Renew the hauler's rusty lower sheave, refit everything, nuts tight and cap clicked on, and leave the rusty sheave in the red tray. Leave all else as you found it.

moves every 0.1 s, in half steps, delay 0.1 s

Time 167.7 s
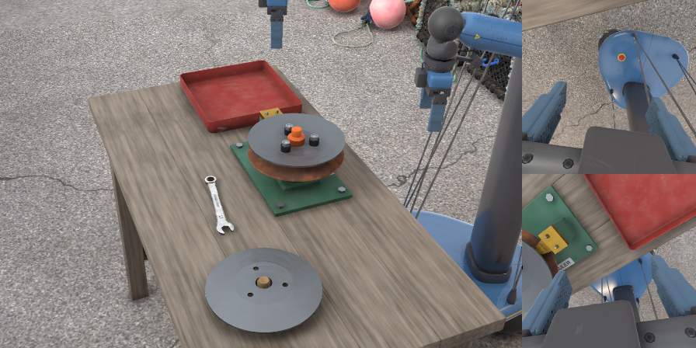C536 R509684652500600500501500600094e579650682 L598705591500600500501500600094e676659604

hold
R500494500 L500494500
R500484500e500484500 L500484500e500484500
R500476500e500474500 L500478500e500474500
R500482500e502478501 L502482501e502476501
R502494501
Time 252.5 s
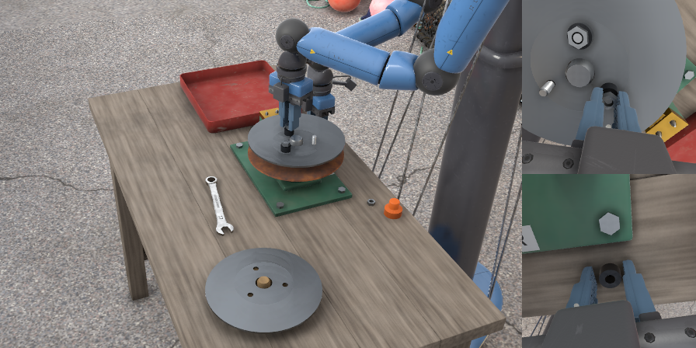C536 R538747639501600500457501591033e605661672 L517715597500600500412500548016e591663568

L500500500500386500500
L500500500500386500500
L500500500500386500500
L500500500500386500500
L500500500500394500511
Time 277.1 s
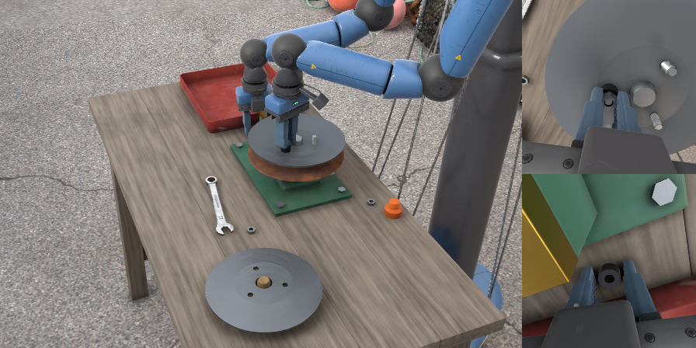C536 R496747641501600500402501480034e571667657 L515715579500600500557500582016e592664563

L500500500500386500500
L500500500500386500500
L500500500500386500500
L500500500500386500500
L500500500500386500500
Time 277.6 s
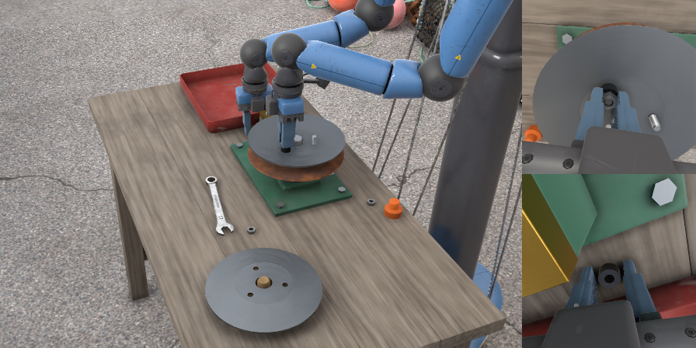C536 R496747641501600500402501480034e571667657 L515715579500600500454500589016e593664563

L500500500500386500500
L500500500500386500500
L500500500500386500500
L501500498500386500500
L501500498500386500500
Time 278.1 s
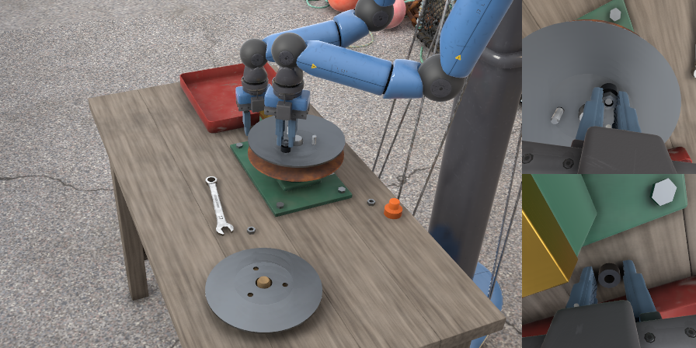C536 R496747641501600500402501480034e571667657 L514715579500600500400500500016e593664563

L501500498500386500500
L501500498500386500500
L501500498500386500500
L501500498500392500511
L501500498500434500500
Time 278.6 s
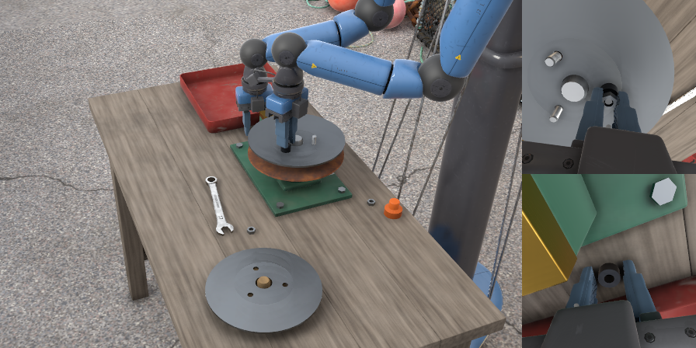C536 R496747641501600500402501480034e571667657 L514715579499600500452500413016e593664563

L501500498500478500500
hold
hold
L500500500500500500500
hold
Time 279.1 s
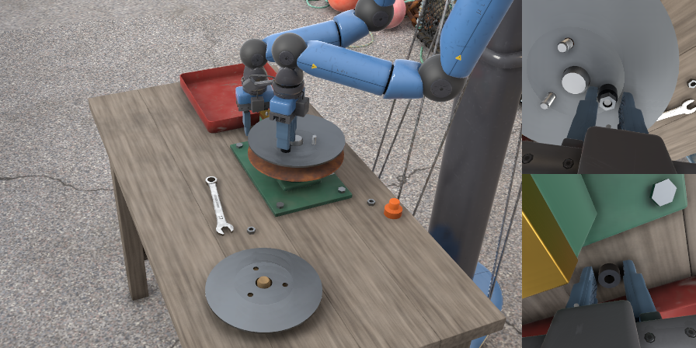C536 R496747641501600500402501480034e571667657 L515715579500600500461500408027e593664563

hold
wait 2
L500498500500548500500
L500498500500598500500
L500500500500614500500
L500500500500614500500
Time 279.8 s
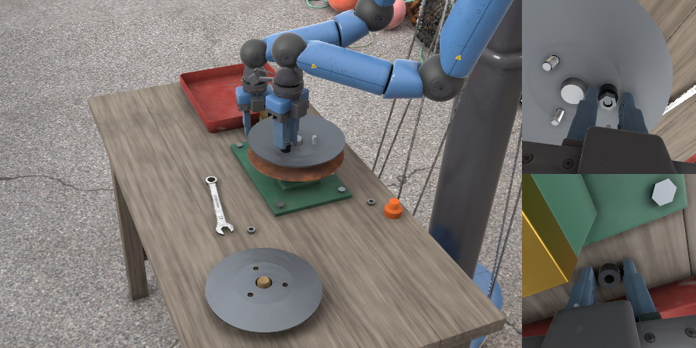C536 R496747641501600500402501480034e571667657 L514715579500600500416500445027e593664563

L500500500500612500500
L500500500500614500500
L500500500500614500500
L500498500500614500500
L502498501500614500500
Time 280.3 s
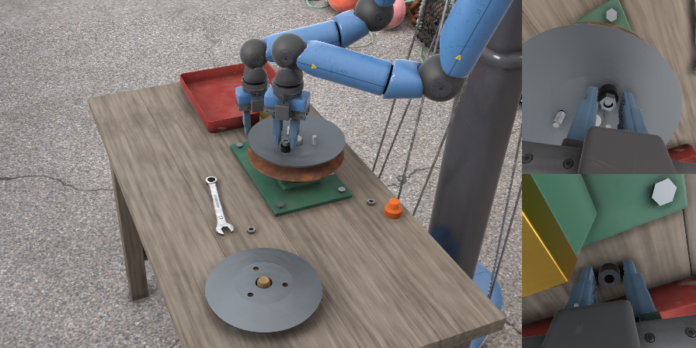C536 R496747641501600500402501480034e571667657 L514715579500600500412500548027e593664563

L502500501500614500500
L500500500500614500500
L500500500500614500500
L500500500500614500500
L500500500500614500500
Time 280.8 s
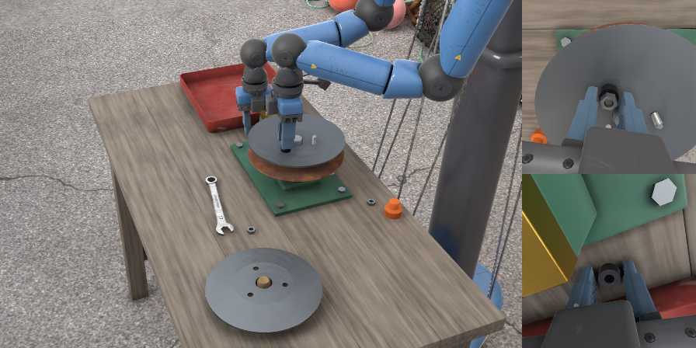C536 R496747641501600500402501480034e571667657 L514715579500600500502500600027e593664563

L500498500500614500500
L500498500500614500500
L500500500500614500500
L500500500500614500500
L500500500500614500500
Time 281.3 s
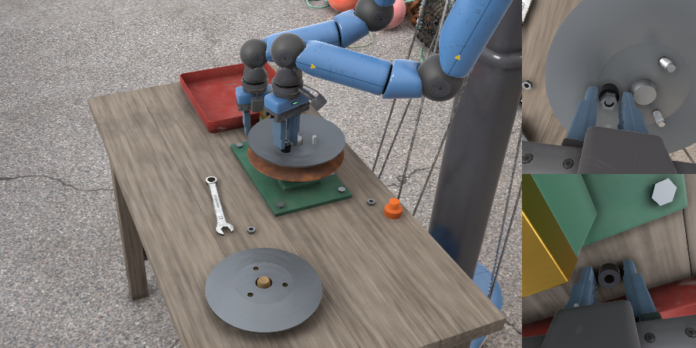C536 R496747641501600500402501480034e571667657 L514715579500600500590500544027e592663563

L502500501500614500500
L502500501500614500500
L500498500500614500500
L500498500500614500500
L500500500502606501473
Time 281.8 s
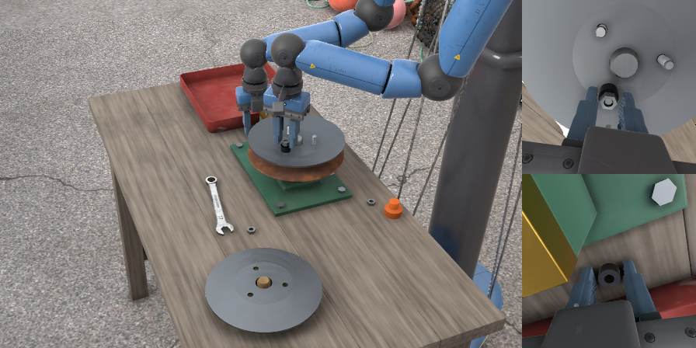C536 R496747641501600500402501480034e571667657 L514715579501600500580499441027e592663563

L500500500502566501500
hold
hold
hold
hold
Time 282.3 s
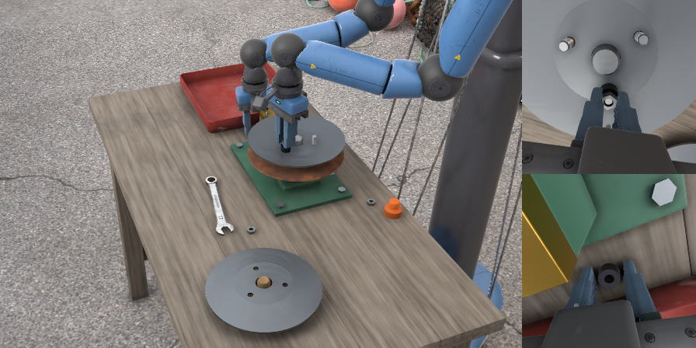C536 R496747641501600500402501480034e571667657 L514715579500600500560500420016e592663563

L500500500500492500500
L500500500500452500500
L500500500500408500500
L500500500498390499500
L500500500498388499500
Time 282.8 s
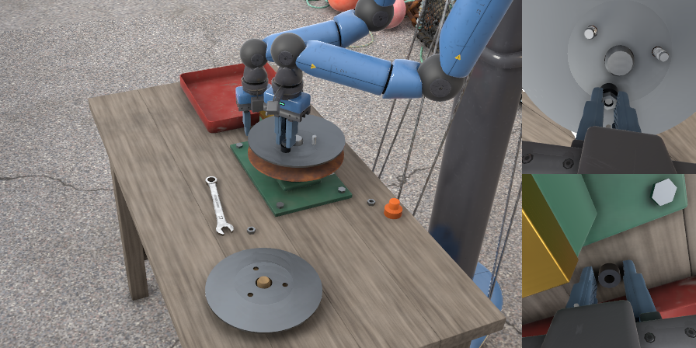C536 R496747641501600500402501480034e571667657 L514715579500600500594500466016e592663563

L500500500500386500500
L500500500500386500500
L500500500500386500500
L500500500500386500500
L500500500500386500500
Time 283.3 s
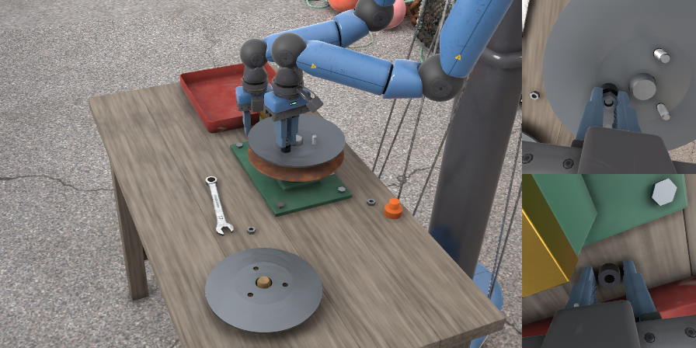C536 R496747641501600500402501480034e571667657 L515715579500600500574500567016e592664563

L500500500500386500500
L500500500500384500500
L500500500500386500500
L500500500501386498500
L500500500501386498500
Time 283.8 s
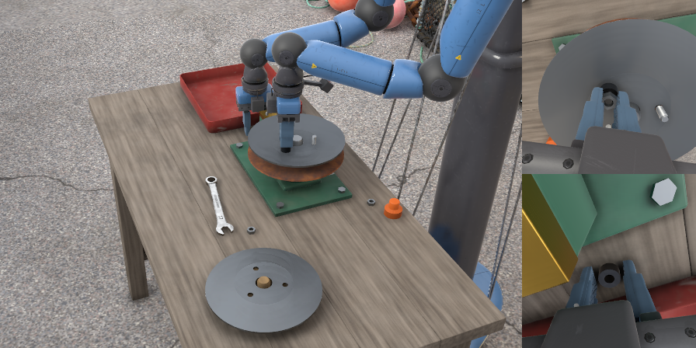C536 R496747641501600500402501480034e571667657 L515715579500600500474500597016e593664563

L498500499500386500500
L498500499500386500500
L498500499500386500500
L498500499500386500500
L501500498500386500500
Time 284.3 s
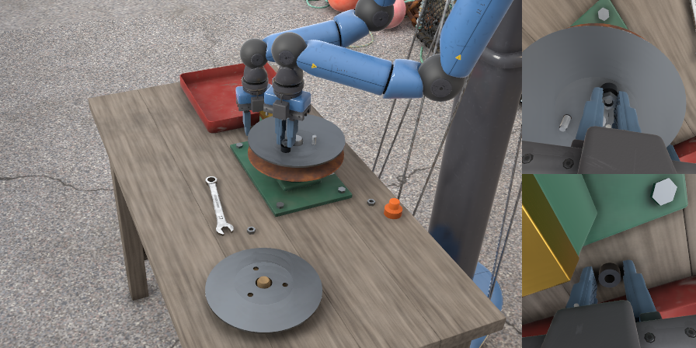C536 R496747641501600500402501480034e571667657 L514715579500600500405500532016e593664563

L501500498500386500500
L501500498501386498500
L501500498500386500500
L501500498498386499500
L501500498499394497511
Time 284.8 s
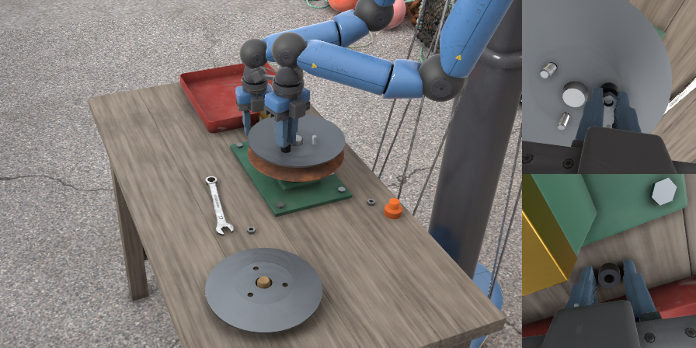C536 R496747641501600500402501480034e571667657 L514715579500600500436500423016e593664563

L501500498500434500500
L501500498500478500500
hold
L500500500500500500500
hold
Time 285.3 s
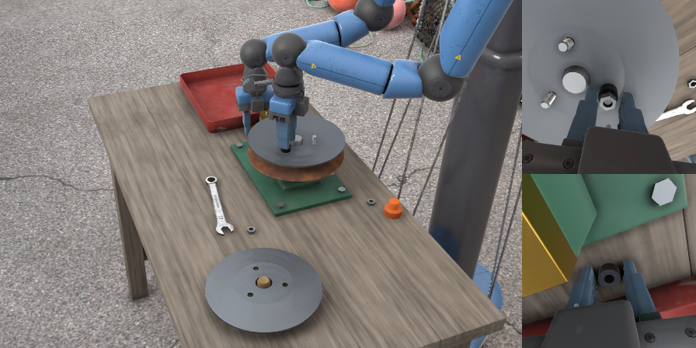C536 R496747641501600500402501480034e571667657 L514715579500600500461500408027e592664563

L500498500500508500500
L500498500500550500500
L500500500500592500500
L500500500500610500500
L500498500500614500500
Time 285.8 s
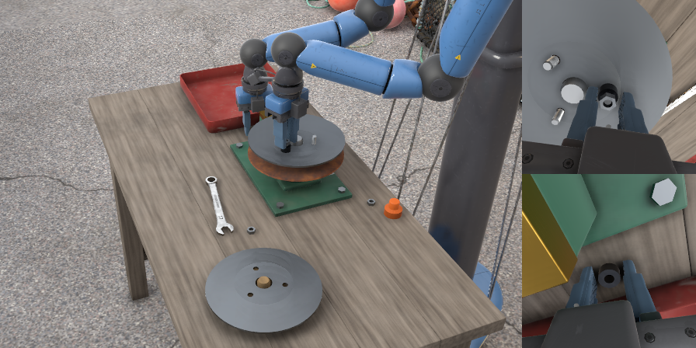C536 R496747641501600500402501480034e571667657 L514715579500600500423500436027e592664563

L500498500500614500500
L500500500500614500500
L502500501500614500500
L502500501500614500500
L500500500500614500500
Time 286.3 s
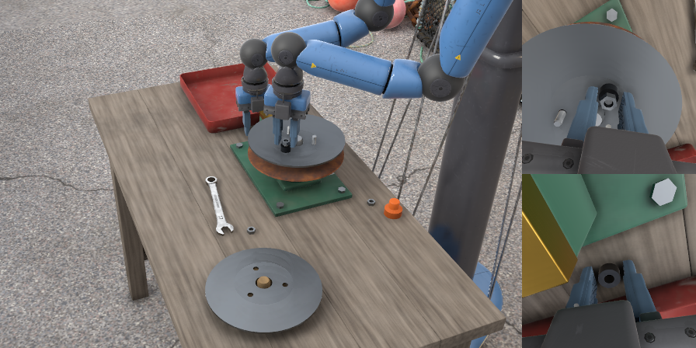C536 R496747641501600500402501480034e571667657 L515715579500600500412500548027e593664563

L500500500500614500500
L500500500500614500500
L500500500500614500500
L500500500500614500500
L500498500500612500500
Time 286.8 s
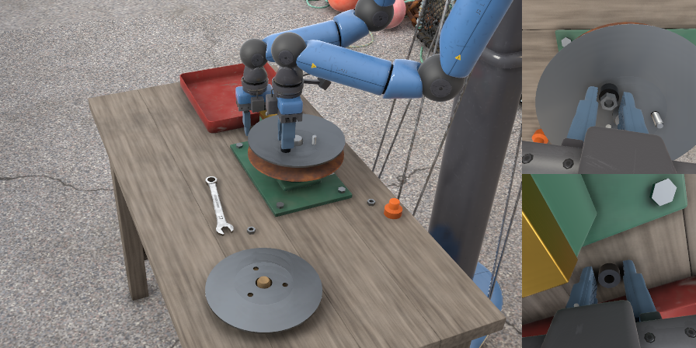C536 R496747641501600500402501480034e571667657 L514715579500600500503500600027e593664563

L500498500500614500500
L500500500500614500500
L500500500500614500500
L500500500500614500500
L502498501500614500500
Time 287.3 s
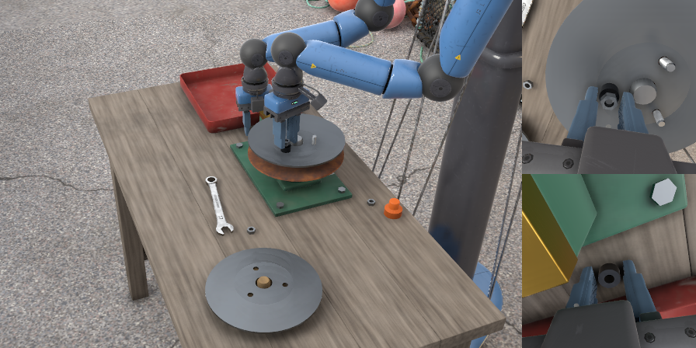C536 R496747641501600500402501480034e571667657 L514715579500600500590500544027e592664563

L502498501500614500500
L500500500500614500500
L500500500500614500500
L500500500500614500500
L500500500500606500473
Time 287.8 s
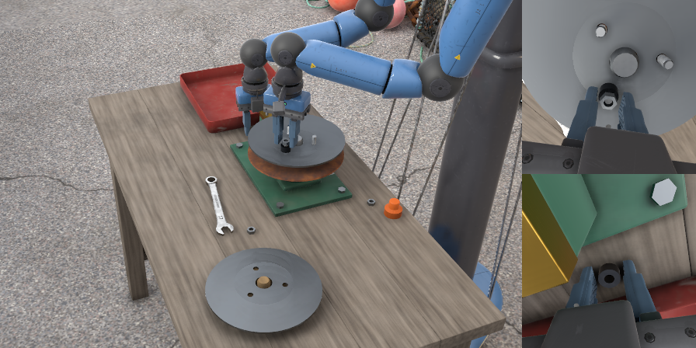C536 R496747641501600500402501480034e571667657 L514715579500600500580500440027e592663563

L500500500500564500500
L500498500500522500500
hold
hold
hold
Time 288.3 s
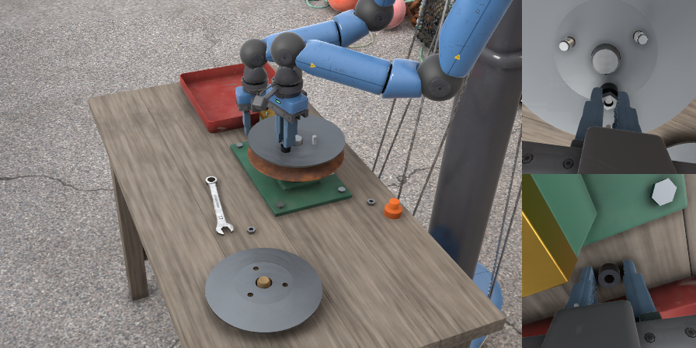C536 R496747641501600500402501480034e571667657 L514715579501600500560499420016e592663563

hold
hold
L500500500500452500500
L500500500500404500500
L500500500500388500500
L500500500500386500500
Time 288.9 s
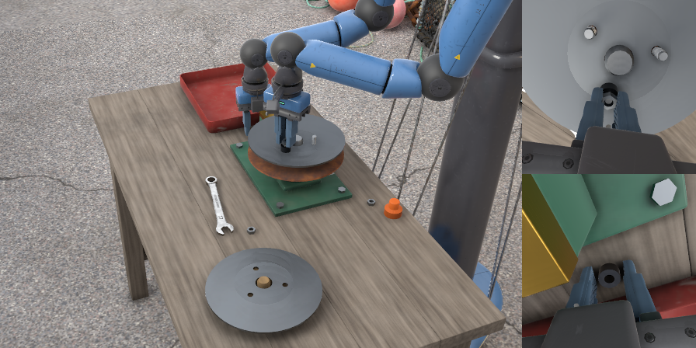C536 R496747641501600500402501480034e571667657 L514715579500600500594500465016e592663563

L500500500500386500500
L500500500500386500500
L500500500500386500500
L500500500498386499500
L500500500498386499500
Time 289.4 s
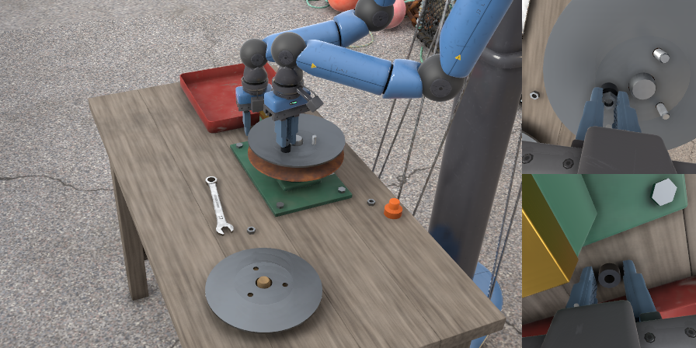C536 R496747641501600500402501480034e571667657 L515715579500600500574500567016e592664563

L500500500500386500500
L500500500500386500500
L500500500500386500500
L500500500500386500500
L500500500500386500500
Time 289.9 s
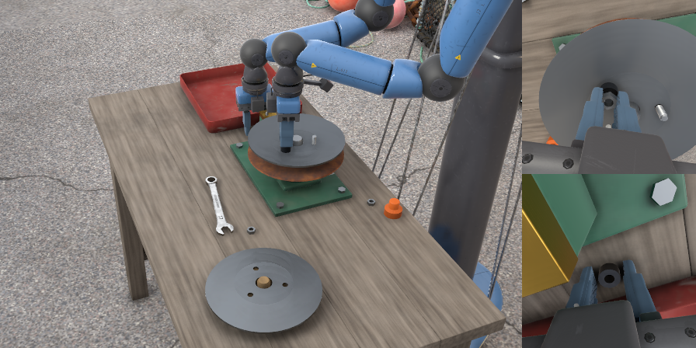C536 R496747641501600500402501480034e571667657 L515715579500600500475500597016e592664563

L500500500500386500500
L500500500500386500500
L500500500500386500500
L500500500500386500500
L501500498500386500500
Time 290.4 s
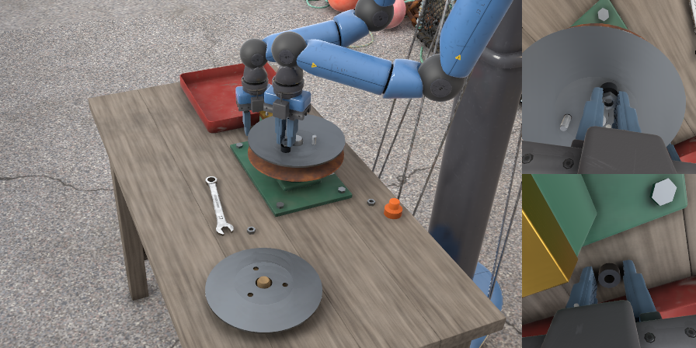C536 R496747641501600500402501480034e571667657 L514715579500600500405500533016e593664563

L501500498500386500500
L501500498500386500500
L501500498500386500500
L501500498500386500500
L501500498500394500511
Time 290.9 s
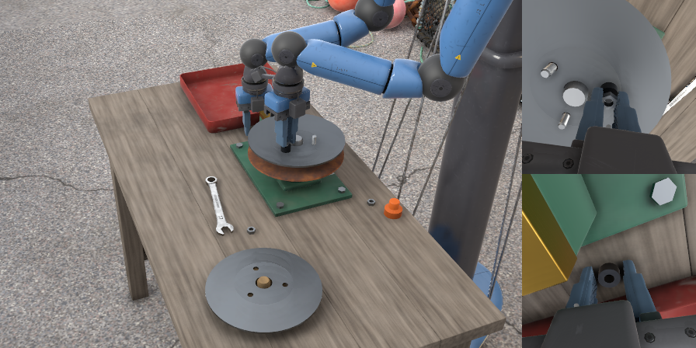C536 R496747641501600500402501480034e571667657 L514715579500600500435499424016e593664563

L501500498500434500500
L501500498500476500500
hold
hold
L500500500
